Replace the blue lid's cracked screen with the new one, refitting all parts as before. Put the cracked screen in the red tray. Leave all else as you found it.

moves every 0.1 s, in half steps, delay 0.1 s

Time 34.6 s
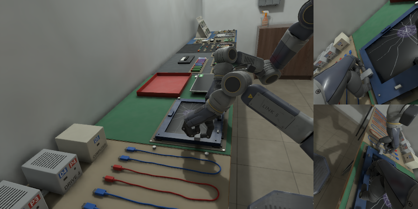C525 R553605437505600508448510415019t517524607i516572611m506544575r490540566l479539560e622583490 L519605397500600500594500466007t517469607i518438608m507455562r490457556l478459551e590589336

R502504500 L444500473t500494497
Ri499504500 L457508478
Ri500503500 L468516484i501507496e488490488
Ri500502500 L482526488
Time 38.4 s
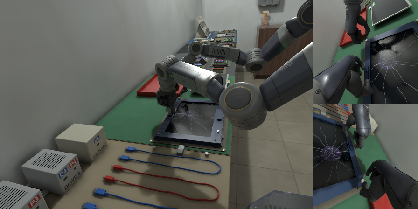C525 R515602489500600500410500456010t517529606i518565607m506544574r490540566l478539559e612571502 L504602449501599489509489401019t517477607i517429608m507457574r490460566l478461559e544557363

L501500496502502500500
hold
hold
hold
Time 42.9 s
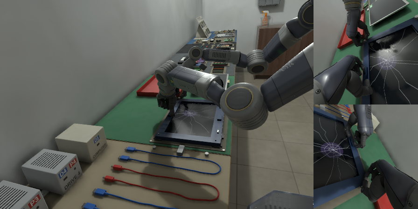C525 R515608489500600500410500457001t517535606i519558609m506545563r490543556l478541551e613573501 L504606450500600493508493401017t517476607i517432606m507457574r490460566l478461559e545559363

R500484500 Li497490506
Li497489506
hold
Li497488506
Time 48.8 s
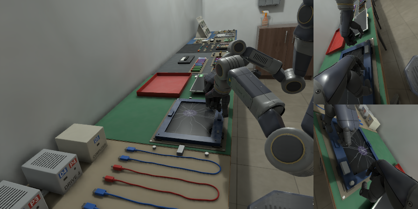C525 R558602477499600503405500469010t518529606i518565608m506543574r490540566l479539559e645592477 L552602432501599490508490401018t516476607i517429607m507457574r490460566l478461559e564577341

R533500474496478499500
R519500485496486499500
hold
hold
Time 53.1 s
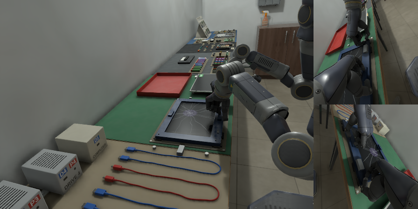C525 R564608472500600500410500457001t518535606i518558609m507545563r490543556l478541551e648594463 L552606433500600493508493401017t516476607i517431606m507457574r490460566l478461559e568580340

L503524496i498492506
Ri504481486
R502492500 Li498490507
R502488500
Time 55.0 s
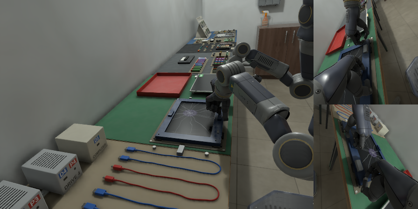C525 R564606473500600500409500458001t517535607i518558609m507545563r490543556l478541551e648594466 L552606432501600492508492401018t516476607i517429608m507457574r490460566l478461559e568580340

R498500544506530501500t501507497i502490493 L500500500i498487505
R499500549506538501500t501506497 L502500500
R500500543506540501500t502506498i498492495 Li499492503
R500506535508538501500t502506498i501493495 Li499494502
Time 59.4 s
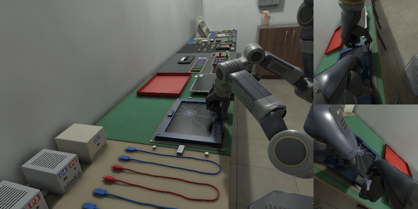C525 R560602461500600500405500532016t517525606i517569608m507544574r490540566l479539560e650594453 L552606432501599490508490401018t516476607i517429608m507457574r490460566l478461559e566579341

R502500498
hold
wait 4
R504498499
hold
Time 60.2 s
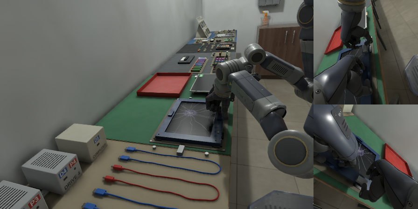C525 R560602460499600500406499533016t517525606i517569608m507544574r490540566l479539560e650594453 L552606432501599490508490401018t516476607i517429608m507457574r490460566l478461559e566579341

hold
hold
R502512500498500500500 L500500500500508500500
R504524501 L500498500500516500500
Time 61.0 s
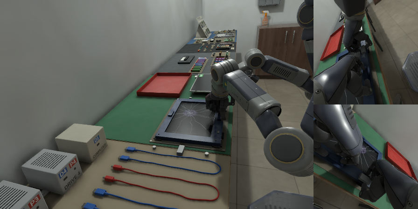C525 R561608460500600500406500533016t517525606i517569608m507544574r490540566l479539560e654592442 L551606432499599490494490401018t516476607i517429608m507457574r490460566l478461559e564577341

Re500498490
R502500500 L500498500
hold
hold
Rt500504500i500496500
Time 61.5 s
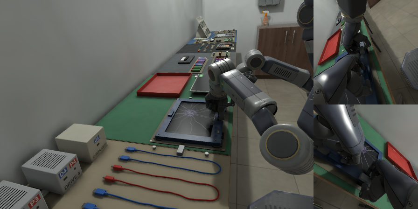C525 R561608460500600500406500533016t517525606i517569608m507544574r490540566l479539560e654592439 L551605432499599490487490401018t516476607i517429608m507457574r490460566l478461559e561575341

Rt500505500i500495500
hold
Ri501495500
Ri501495500
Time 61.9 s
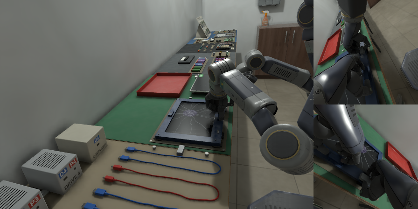C525 R561608460500600500406500533010t517530606i518564608m507544574r490540566l479539560e654592439 L551606432499599490487490401018t516476607i517429608m507457574r490460566l478461559e561575341

Rt500502500i500499500
Rt501503500
Rt501502499i501495498
Rt501510495i502487493m500500497r500500498l500501498
Rt502518490i504480488r500500497l501500497
Rt502521488i505478486m500500497l501500497 L502500500
Rt503522488m500500497r500500497l501500497 L502504498
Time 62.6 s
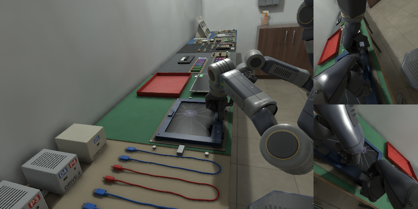C525 R561608460500600500406500533007t518531606i518562608m507544572r490540564l479539558e654592440 L551606432499599490487490401018t516476607i517429608m507457574r490460566l478461559e561575341

Ri505477486m500500497r500500497 L502510498
Ri505477485m500500497l500500498 L502514498
Rm500500497r500500497l500500498 L502518498
R502496498 L503520496
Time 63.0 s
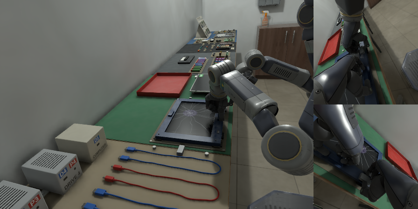C525 R561608460500600500406500533006t518532607i518562609m507544569r491540561l479539555e654592440 L551606433499600491488491401018t516476607i517430606m507457574r490460566l478461559e562576340

R502492498t502522487m500500497r500501497l500501498 L503524496496502501500i499498504
R502488498
R502486498m500500497l500501498 Li499496506
Rt502522486m500501498r499501499 Li498495507
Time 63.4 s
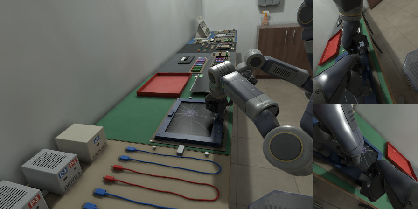C525 R561607460500600500406500533006t518532607i518562609m507544565r491541558l479540553e653592441 L551607433499600492487492401017t516476606i518432604m507457574r490460566l478461559e563576340

hold
Li498494508
Rm500500499r500501499l500501499 Li498493508
hold
Li498492508
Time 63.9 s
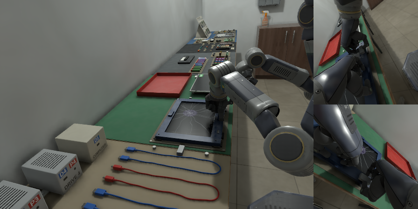C525 R561606460500600500406500533007t518532607i518562609m507545563r490542556l478541551e653593442 L551606433499600493487493401017t516476607i517432606m507457574r490460566l478461559e563576340

R500498502 Li498491508
Li498490508
hold
hold
R500496500t501518489i504480487r500501499 L501520494i498489507
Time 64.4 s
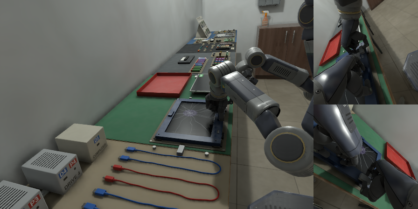C525 R561606460500600500406500533007t518532607i518562609m507545562r490542556l478542551e653593443 L551606433499600493487493401017t516476607i517432607m507457574r490460566l478461559e563576340

R497494506500498500500t501514491i503484489 L501512494
R485494538502490500500t501512493i503486492 L501504496i498489506
R474494573504480499500t501510494i501488492 L503500496
R471498592504472499500t501509495i498490494 L502502500
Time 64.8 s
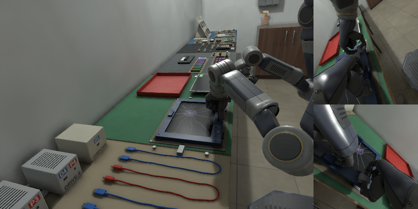C525 R558605465500600501404499528006t517532607i522561609m507545562r490543555l478542550e651594449 L551605432499600492487491401019t516476607i517429610m507457574r490460566l478461559e562576340

R470500598504470499500t501508496 L502504502i498492503
R472498586504470501500t501507496i500491495 Li498493502
R474498573504470501500i500491495 Li499493501
R479502559504470501500t500506496 Li499494501
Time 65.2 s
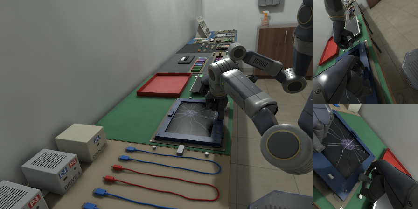C525 R551605487500600505400500503007t518531607i519562609m507545562r490543555l478542550e645590482 L551605432499600490487490401020t517477607i516426611m507457574r490460566l478461559e562575341

R483510546504474501500t500506497i501492496 Li499496500
R493526527502484500500
R498540510 Li499498500
R502534500e511506484 Li500499500
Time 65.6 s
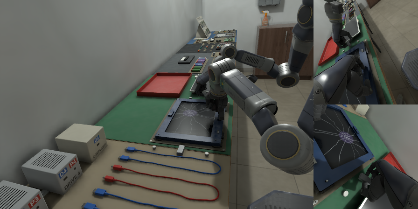C525 R549610494500600507401500490007t518531607i518562609m507545562r490543555l478542550e645589486 L551605432498599490487490401020t517477607i516426609m507457574r490460566l478461559e562575341

R502518498
R502506498 Li500501500
R500504498 Li500501500
Li500502500
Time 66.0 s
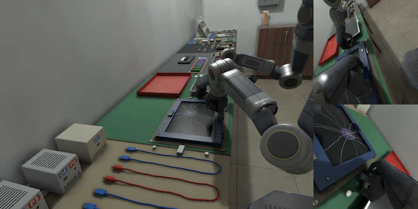C525 R549613494499600507400500490007t518531607i518562609m507545562r490543555l478542550e646589485 L551605432498599490487490401020t517477607i516426609m507457574r490460566l478461559e562575341

hold
Li500502499
hold
Rt500504498i501494497 L500498498t501497500i501505500
Rt500501499i500498499 L500482498i501505500
R502500498t500499500i500501500 L500466498500496500500t501497500i501505500
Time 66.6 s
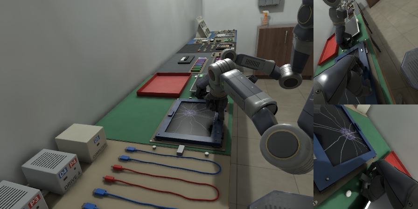C525 R549613494499600507400500490007t518531607i519562609m507545562r490543555l478542550e646589485 L551605432498599489487489401017t517475607i517431608m507457574r490460566l478461559e561575341

Rt500498500i500502500 L500468500502484500500t500498500
Rt500496501i500504500 L498478500504468503500t500502499
Rt500497500 L500488498504454503500t500499499i500503499m500500499r500500499l501500499
R500496498 L501496496504448503500t500501500i500501500m499500500r500501500l501500500
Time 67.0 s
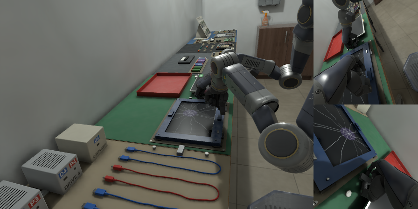C525 R549613494499600507400500490011t518528607i519564608m507545562r490543555l478542550e646589485 L551599432499600491504491400013t517474606i518434608m507457574r490460566l478461559e563576341

R500480498 L500498498504446503500t500498500i500503499r500500499e526522503
R502462500t500501500i499501500m500499503r500499502l500499501 L500498498504444503500i500499500m500500501r500500501
R502456500m500499507r500498506l500498505 L500498498504444503500
R500456498m500499509r500499504l500499504 L500500498504446503500
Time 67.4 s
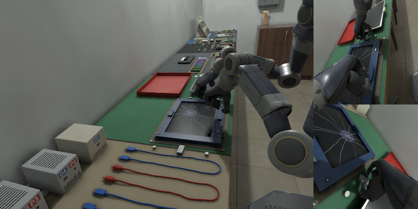C525 R549607494499600507400500490013t518528607i518566608m507544564r490542557l478541551e644588489 L550599432501600494544494410011t517472606i518436607m506457574r490460566l479461559e569581343

R493456493500502500500i500499500r500497504l501498504 L500500498504446503500
R483460483500504500500m499500505r500499505l501499504 L500500498504444503500
R456476461498510502500l501499504 L500500498504444503500
R434492441498518502500l500501503 L500504498504446503500e507508528
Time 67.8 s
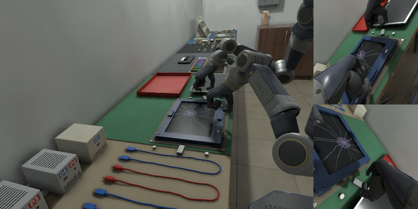C525 R545599491499600507400500493011t518528607i518566608m506543573r490540563l479539557e637585495 L550599432501600497577497436011t517472606i518435607m506457574r490460566l479461559e574585349

R421500432498520500500m500500501r500500502l500500501 L498512498504450503500
R419500430498520502500l500500501e417474509 L498520498504458503500
R421498430496520501500 L500514498502476502500
R423498431496520501500
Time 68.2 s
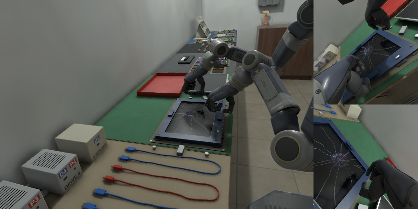C525 R528599477500600505400500507011t518528607i518566608m506543574r490540566l479539559e619579496 L550602432500600500594500465011t517472606i518435607m506457574r490460566l479461559e576587353

R425498433498518502500
R430500438498518502500 L500500498500500500500
R441500446497520504500
R450500454497520504500
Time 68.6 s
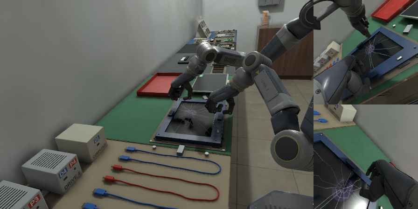C525 R512599463501600502402500522011t518528607i518566608m506543574r490540566l479539560e602573490 L550602432500600500594500467011t517472606i518435607m506457574r490460566l479461559e576587353

R462510466498516502500
R474520477498514502500
R488516488e489494492
hold
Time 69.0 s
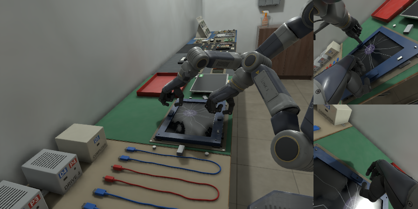C525 R504602456500600500406500533011t518528607i518566608m506543574r490540566l479539560e596570485 L550602432500600500594500467011t517472606i518435607m506457574r490460566l479461559e576587353

hold
hold
hold
hold
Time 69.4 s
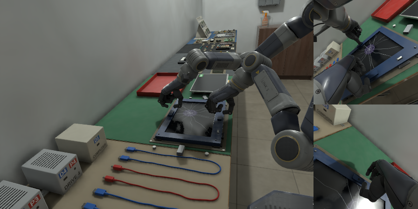C525 R504602456500600500406500533011t518528607i518566608m506543574r490540566l479539560e596570485 L550602432500600500594500467011t517472606i518435607m506457574r490460566l479461559e576587353

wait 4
R505514497 L503512496
R505528495 L503526494
R505526497 L501526494
R502516498 L500518498
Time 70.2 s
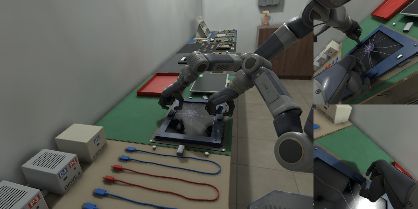C525 R504605455500600500406500533011t518528607i518566608m506543574r490540566l479539560e597571485 L550605431500600500594500467011t517472606i518435607m506457574r490460566l479461559e579588352

R500510500 L502510500
R500506500 L502506498
R502502500
hold
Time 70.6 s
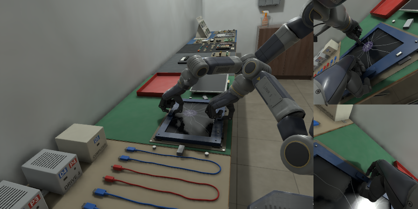C525 R504608455500600500406500533011t518528607i518566608m506543574r490540566l479539560e598572484 L550608431500600500594500467011t517472606i518435607m506457574r490460566l479461559e581589351

hold
Rt500504500i500495500 Lt500496500i500504500
Rt500505500 Li500505500
Ri501494500 Lt500496500
Rt500499499i501498498 Lt500497500i500505500
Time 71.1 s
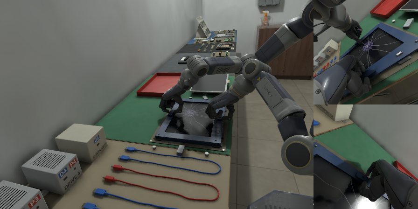C525 R504608455500600500406499533008t518531607i517564609m506543574r490540566l479539560e598572484 L550608431500600500594500467007t517469606i518438608m506457574r490460566l479461559e582589350

Rt500502498i501495497m500500499r500500499l500500499 Lt500502500i501505500
Rm500500498r500501498l500501498 Lt500502500i500501500
Rt500504498i500496498m500500497 L502500500t501495497i501505496m500500498r500500498l500500499
Rt500504499i500496499m500500497r500500498l501501498 Lt501488494i502511493m500500497r500500497l500500497
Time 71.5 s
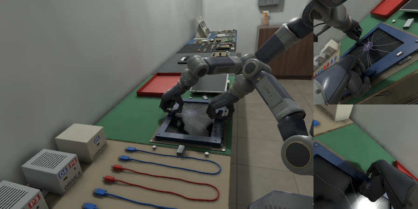C525 R504608455500600500406500533005t517532606i518560607m506543573r490541564l478539558e598572484 L550608431500600500594500467006t517470606i518441608m506457574r490460566l479461559e581589351

Rt501505498i501495498r500500498l501500498 Lt502484492i503514491m500500497
R502494500t501505498i501494498m500500498r500500497 L502496500m500500497r500500497
R502492500t501506497i501493497l500500498 L502492500t502484492i504517490m500500497r500500497l501500498
R502488498t500507497i501492497m500501498 L502488500i503517490m500500497r500500497l501499498
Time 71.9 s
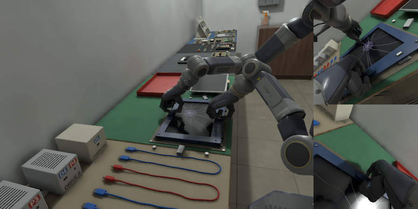C525 R505608455500600500406500533004t518533606i518560607m506543570r490541562l479540556e598572484 L550608431500600500594500467004t518467606i519441608m507457571r490460563l479461557e581589351

R502486498t501508496i502491496r499501499 L502486498m500500497r500500497l500499498
R502482498t501509496 L502482498t502484491m500500497r500500497l500500498
R500478498 L500478498
R496468497t501510495i502489494m500500499r500501499l500501499 L496470499m500500497r500499497l500499498e470488507
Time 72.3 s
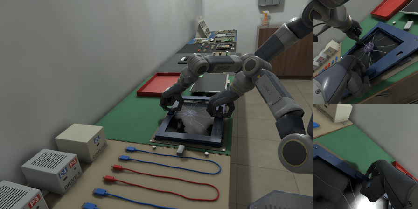C525 R505605455500600500406500533004t518533606i519560608m506544568r490541561l479540555e597572485 L550605431500600500594500467004t518467606i519441608m507457567r490460560l479460554e580588352

R489462496 L489464496
R469472490t501512494i501488493m500500498r500500498 L469474490500500500500
R450490487 L450488487m500499498r499499499l500499499
R440496483 L438496482
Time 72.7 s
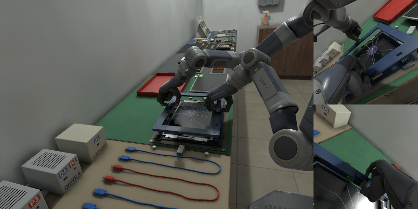C525 R499599454500600500406500533004t517533607i518559608m506544567r490542559l478541554e590566482 L545599430500600500594500467004t518467607i519441608m507456564r491459557l479459552e573585352

R442498483t502514493i503487492m500500499r500501499l500500499 L440496483
R452498485 L450496485m500499500r500498499
R463498489t502515492i503485491m500500499r500501499l500500499 L463498489
R481498494 L479498494
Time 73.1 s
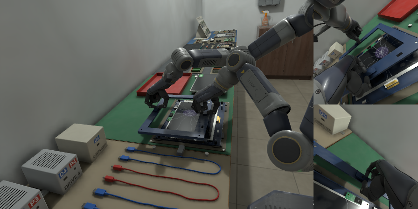C525 R488599451500600500406500533004t519533607i521559608m506544566r490542558l478541553e584560477 L533598427500600500594500466004t518467607i519441608m507455563r490458556l478458551e572584350

Rt501516491i501484490m500500498r500500499l501501499
hold
Rt502517490i504483489m500501499r500501498l500500499
hold
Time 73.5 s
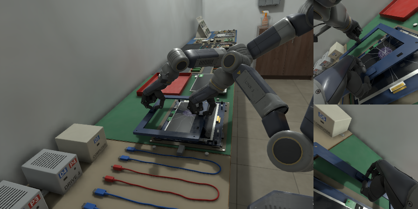C525 R485599450500600500406500533004t518533607i518560608m506544564r490542557l478542552e582558475 L531598426500600500594500467004t518467607i519441608m507455563r490457556l478458551e571584349

L502500498
Le495496495
hold
L502498500
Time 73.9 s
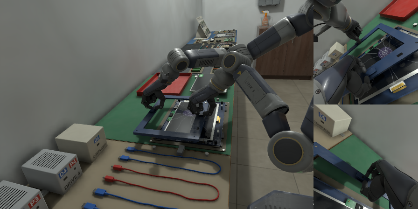C525 R486599450500600500406500533004t518533607i518559608m506545564r490543556l478541552e582558475 L531598426500600500594500467004t518467607i519441608m507455563r490457556l478458551e571584349

hold
B506498500
B516495500
B528491500
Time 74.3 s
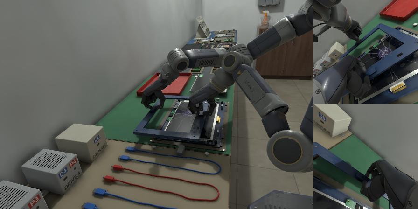C525 R485598451499600500406499533004t518533607i518559608m506545564r490543556l478541552e579558477 L530598426499600500594501467004t518467607i519441608m507455563r490457556l478458551e568583350

B537487500
B545485500
B549484499
B550483499
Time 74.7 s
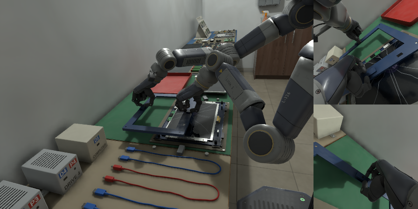C525 R472599460500600500406500533004t518533607i518559608m506545564r490543556l478541552e569558485 L517599436500600500594500467004t518467607i519441608m507455563r490457556l478458551e557583359

B548483500
B544485500
R504496499 B537488500
B528491500
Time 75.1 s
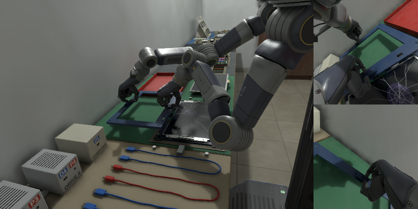C525 R453599476500600500406500533004t518533607i518559608m506545564r490543556l478541552e548558502 L498599452500600500594500466004t518467607i519441608m507455563r490457556l478458551e537583375

B517494500
hold
hold
hold
